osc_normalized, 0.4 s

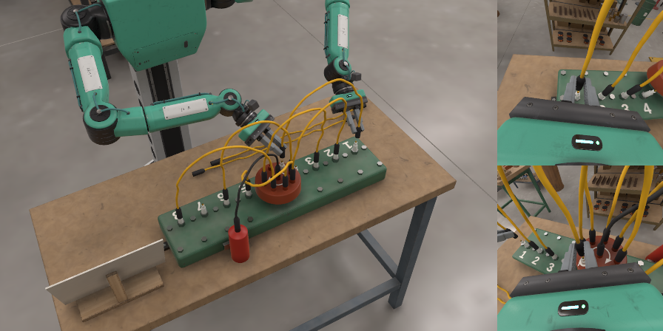R 695 150 215, 76 43 -49, 50 -87 1, 16. L 688 437 162, 85 -14 -51, -17 -99 0, 16. Base. Camera 1676 -382 1320, -63 27 -72, 44 89 -5

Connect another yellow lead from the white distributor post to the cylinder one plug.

[-0.003, 0.001, -0.118, 0.015, 0.010, 0.000, 1.00, -0.003, -0.016, -0.116, 0.003, 0.015, 0.000, 1.00, 0.000, 0.000, 0.000]
